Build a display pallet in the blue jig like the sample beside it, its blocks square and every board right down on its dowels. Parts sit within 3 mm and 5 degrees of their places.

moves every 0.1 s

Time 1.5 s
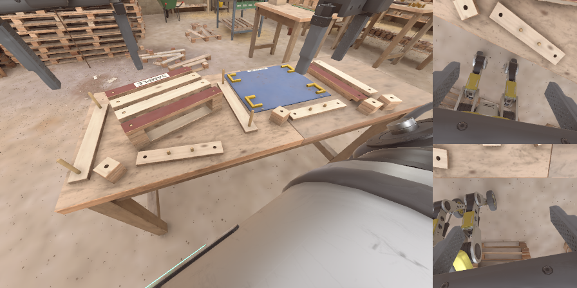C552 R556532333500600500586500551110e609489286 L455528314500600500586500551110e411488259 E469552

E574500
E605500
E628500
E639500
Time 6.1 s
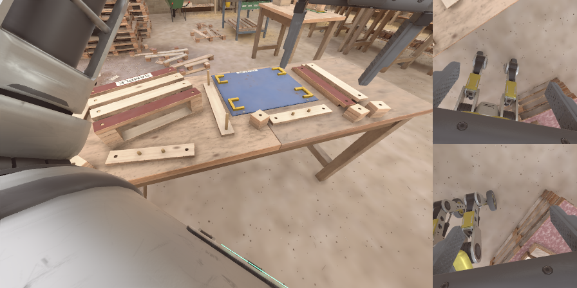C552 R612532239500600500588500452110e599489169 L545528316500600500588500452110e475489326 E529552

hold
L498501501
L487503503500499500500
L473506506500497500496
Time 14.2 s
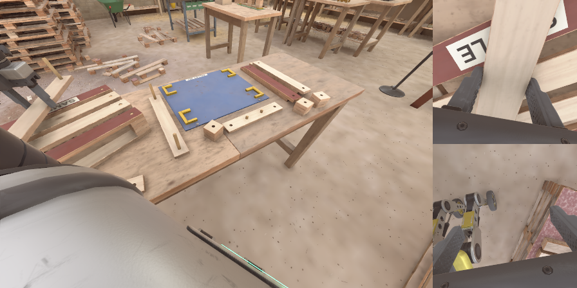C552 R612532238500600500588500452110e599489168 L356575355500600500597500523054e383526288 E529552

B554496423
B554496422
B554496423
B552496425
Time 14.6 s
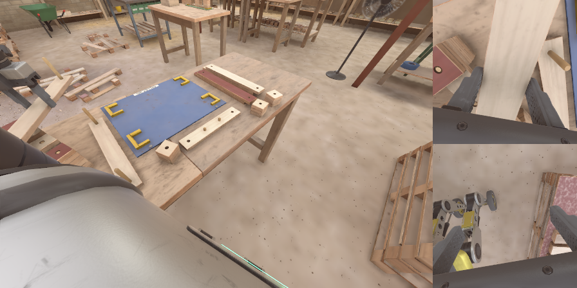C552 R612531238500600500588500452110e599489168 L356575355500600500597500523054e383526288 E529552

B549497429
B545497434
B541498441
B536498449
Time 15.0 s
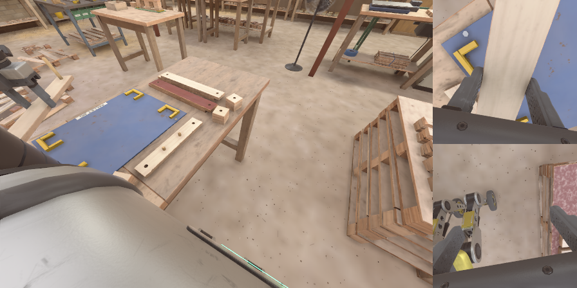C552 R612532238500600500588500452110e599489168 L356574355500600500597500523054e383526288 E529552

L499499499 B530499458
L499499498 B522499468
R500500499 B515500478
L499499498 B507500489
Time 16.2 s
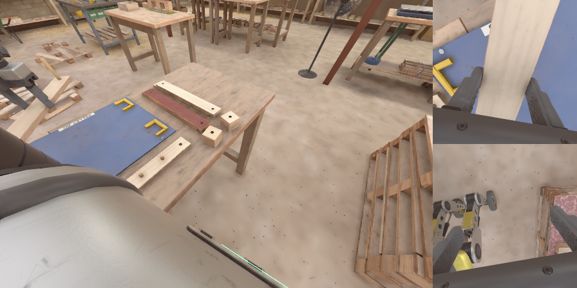C552 R612532239500600500588500452110e599489169 L355574354500600500597500523054e382526287 E529552

B545503561
B538502552
B528501539
L501499500 B517500523
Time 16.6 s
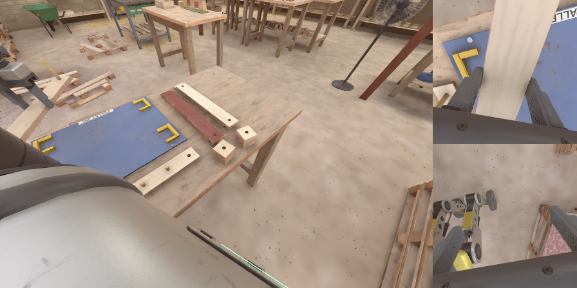C552 R612532239500600500588500452110e599489169 L355575353500600500597500523054e382526287 E529552

hold
R500500497 L501499500
hold
L500499500
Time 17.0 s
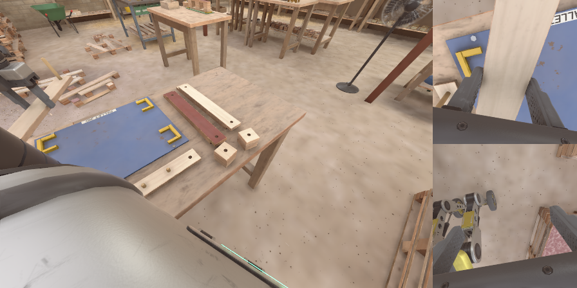C552 R612532239500600500588500452110e599489169 L356575354500600500597500523054e382526288 E529552

hold
hold
hold
L505503503500506500500
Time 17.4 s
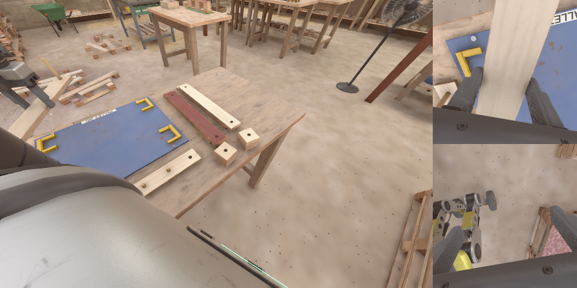C552 R612532239500600500588500452110e599489169 L356575354500600500598500522054e382526287 E529552

L511508506500513500500
L517514510500521500500
L522518512500527500500
L525519514500530500500
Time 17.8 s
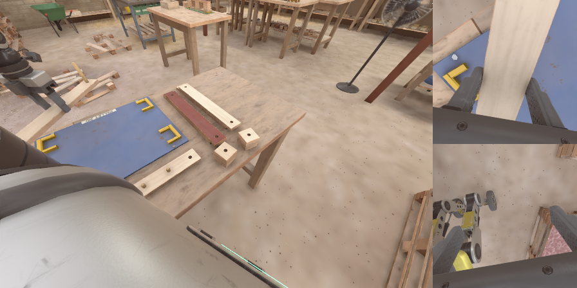C552 R612532239500600500588500452110e599489169 L364582359500600500599500487054e383527289 E529552

L525520514500531500500
L525520514500532500500
L525520514500532500500
L524520514500530500500
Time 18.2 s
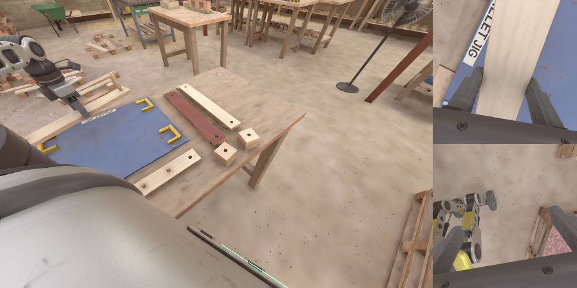C552 R612532239500600500588500452110e599489169 L375591365500600500581500442054e384527293 E529552

L522521513500527500500
L516521509500519500500
L508520504500511500500
L503512501
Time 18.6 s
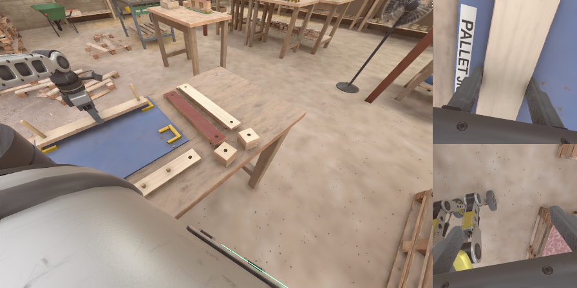C552 R612532239500600500588500452110e599489169 L380600368500600500564500423054e387527298 E529552

hold
L500499500500500500500
hold
hold
L501503500
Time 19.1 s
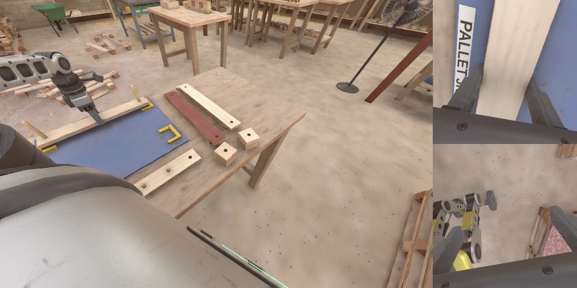C552 R612532239500600500588500452110e599489169 L381601368500600500564500423054e387527299 E529552

L501507500
L500510500
L500510500
L500507500
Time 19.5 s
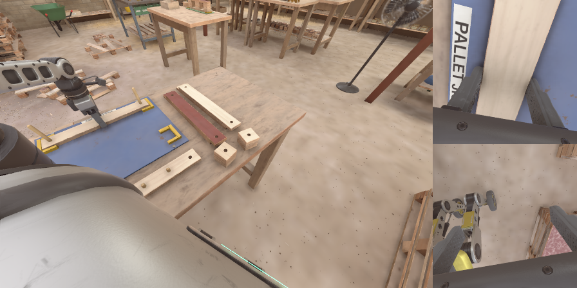C552 R612532239500600500588500452110e599489169 L381605369499600500564500423055e387528300 E529552

hold
hold
L500501500500500499522
hold
hold
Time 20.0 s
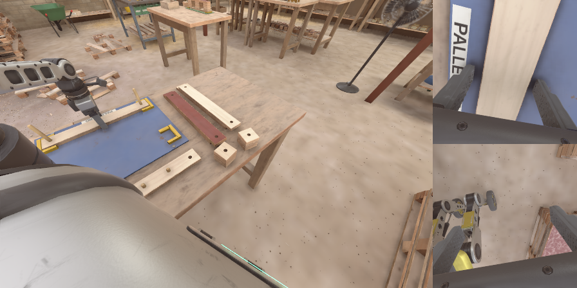C552 R612532239500600500588500452110e599489169 L381605369500600500564500423076e388528300 E529552

hold
hold
hold
L500491500
L500479500
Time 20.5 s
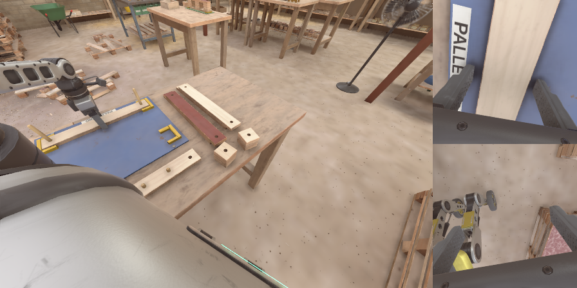C552 R612532239500600500588500452110e599489169 L381604368500600500564500423076e388528300 E529552

L500466500
L500458500
L500455500
L500456500
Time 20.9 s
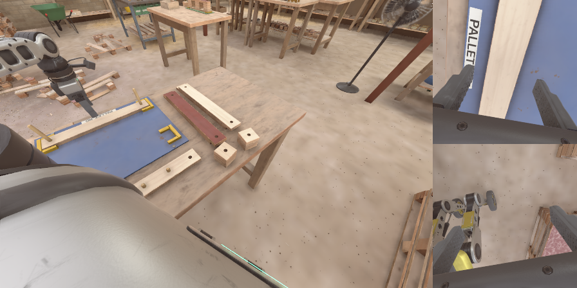C552 R612532239500600500588500452110e599489169 L381586369500600500564500423076e386526297 E529552

L500465500
L500476500
L500488501
hold
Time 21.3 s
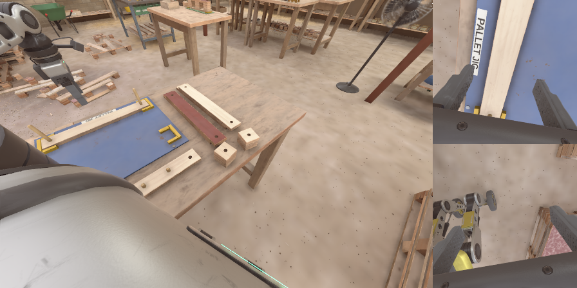C552 R612532239500600500588500452110e599489169 L381575369500600500564500423076e386526297 E529552

hold
hold
B497500503
B489500514
L500500499 B478500529
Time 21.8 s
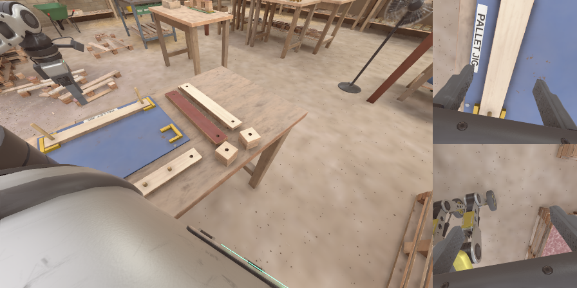C552 R612532239500600500588500452110e598489168 L381575369500600500564500423076e386526296 E529552

L498500497 B467499543
R499499499 B458498554
R499500500 L499499498 B451497563
L499499499 B447497569
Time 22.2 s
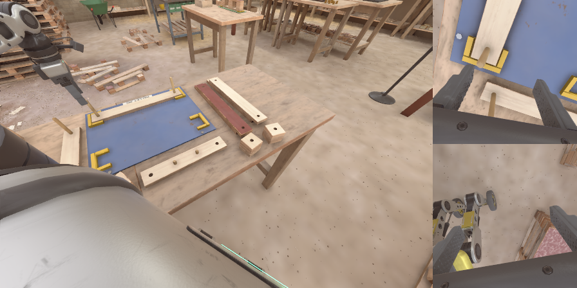C552 R612532239500600500588500452110e599489169 L380575368500600500564500423076e386526296 E529552

B445496571
B447496569
R501500500 B451497565
L501500500 B457498557
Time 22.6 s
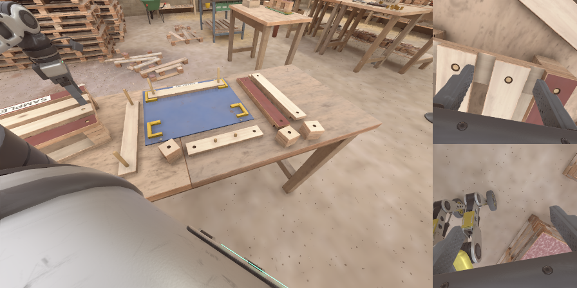C552 R612532239500600500588500452110e599489169 L380575368500600500564500423076e386526297 E529552

B465498546
R501501500 L501500501 B475499533
R502501500 B486500518
L502500502
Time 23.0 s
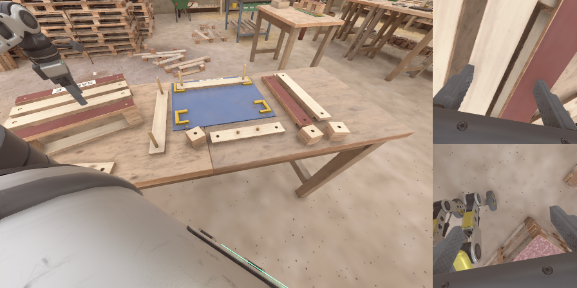C552 R612532239500600500588500452110e599489169 L380575368500600500564500423076e386526297 E529552

R501500501 L502501502
hold
R500500499
hold
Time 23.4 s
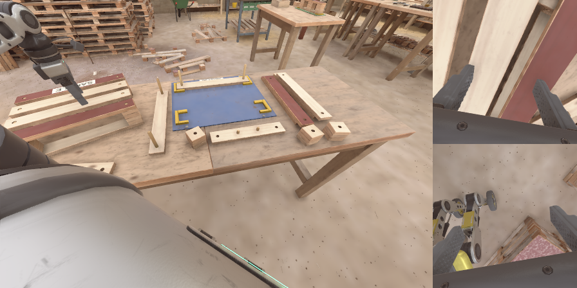C552 R612532239500600500588500452110e599489169 L381575368500600500564500423076e386526297 E529552

L500500500
hold
hold
L504489501500498500500
L510481503500495500500
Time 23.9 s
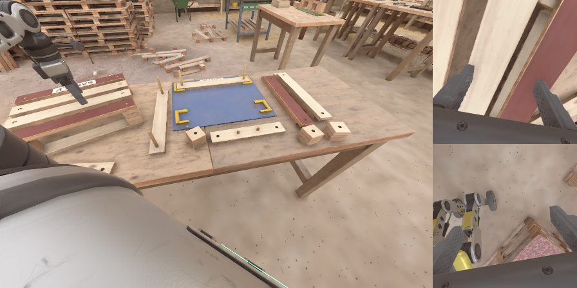C552 R612532239500600500588500452110e599489169 L381573369500600500565500424076e386526297 E529552

L522485507500489500500
L535496511500482500500
L547503515500475500500
L555507517500471500500
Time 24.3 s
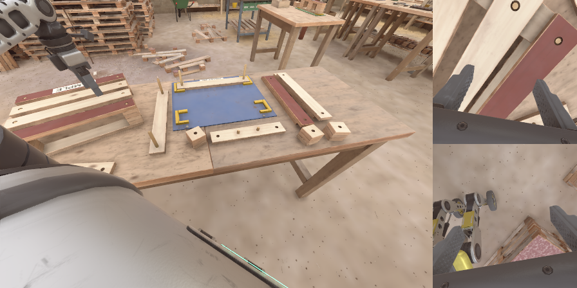C552 R612532239500600500588500452110e599489169 L396570373500600500582500443076e389526302 E529552

L559508518500469500500
L560508518500469500500
L559507518500469500500
L556508517500470499500
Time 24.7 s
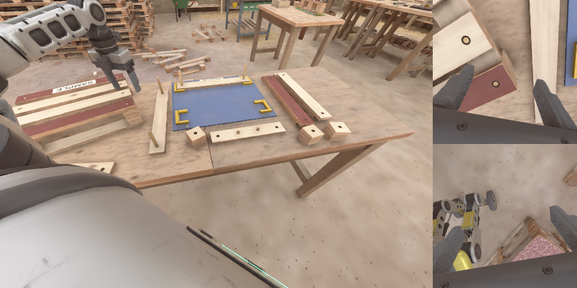C552 R612532239500600500588500452110e599489169 L422574381499600500599501486076e397527314 E529552

L548515514500474499500
L537523511500480500500
L521527507500488500500
L508525503e504502504
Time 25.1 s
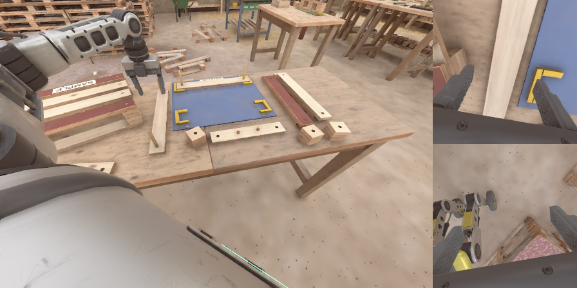C552 R612532239500600500588500452110e599489169 L438582386500600500599500516076e405530322 E529552

L501515500
L500504500
hold
L500500500500499500500
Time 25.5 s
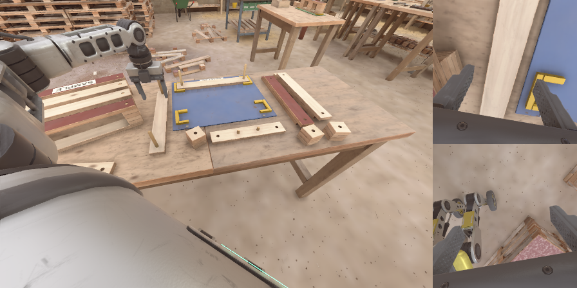C552 R612531239500600500588500452110e599489169 L439586386500600500599500516076e405529322 E529552

hold
hold
L501506492
L503514484
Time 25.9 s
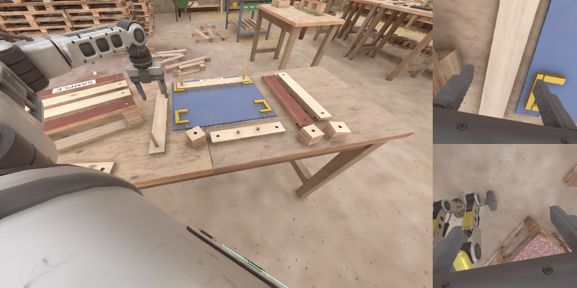C552 R612531239500600500588500452110e599489169 L439587385500600500599500517076e405530321 E529552

L503521481
L503525483
L502527489
L501526495
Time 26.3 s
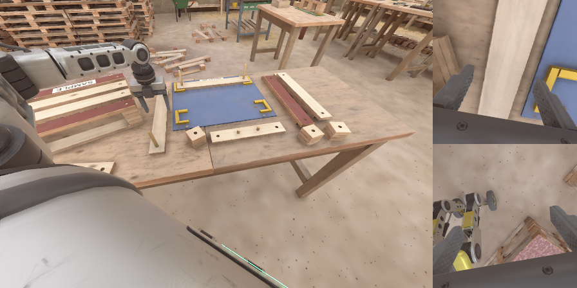C552 R612531239500600500588500452110e599489169 L440598378500600500599500517076e401531318 E529552

L500524498
L500520500
L500512501
L500504500
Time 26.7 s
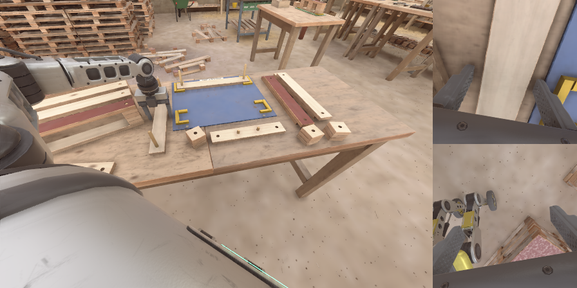C552 R612531239500600500588500452110e599489169 L440606377500600500599500517076e402533319 E529552

hold
hold
L500500501500500500468
hold
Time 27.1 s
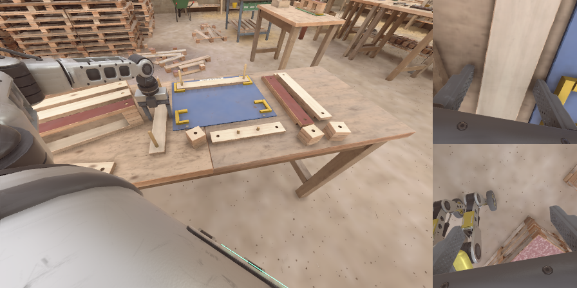C552 R612531239500600500588500452110e599489169 L440606377500600500599500517068e402533319 E529552

hold
hold
hold
hold
L501486500500501500500
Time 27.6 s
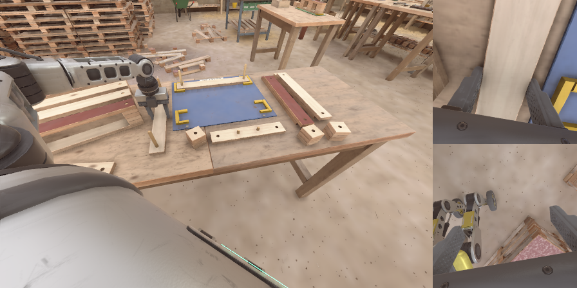C552 R612531239500600500588500452110e599489169 L440606377500600499599500517054e402533319 E529552

L505472500500503500500
L518463502501511500500
L533463504500521500500
L545477506500529500500
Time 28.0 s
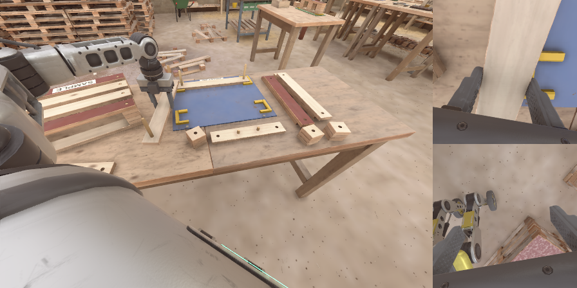C552 R612531239500600500588500452110e599489169 L450591379500600500600500494054e404531321 E529552

L552493507500533500500e530501523
L554502506500534500500e535502524
L555504506500534500500e539503523
L555505507500534499500e540504520
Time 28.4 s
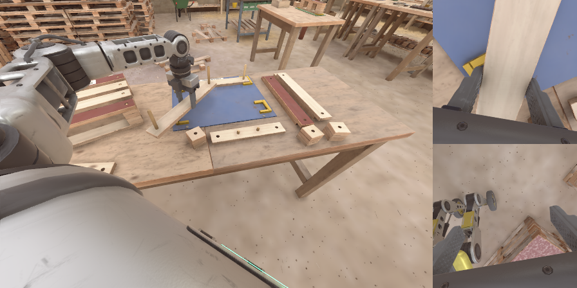C552 R612532239500600500588500452110e599489169 L474592381500600499583500444054e419533331 E529552

L554506507500535499500e543504518
L554505507501535500500e545503515
L554504506501534500500
L550504506501531500500
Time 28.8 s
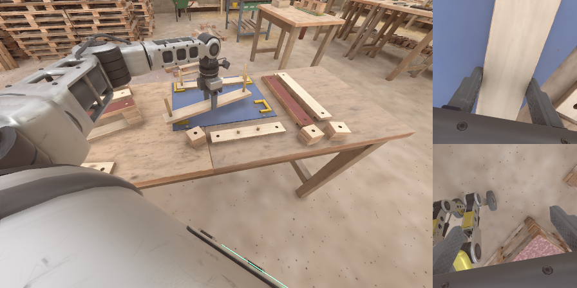C552 R612531239500600500588500452110e599489169 L498594384500600500544500410054e440534338 E529552

L544505506501527499500
L530511504500519499500
L517516502500511500500
L506512500500505500500
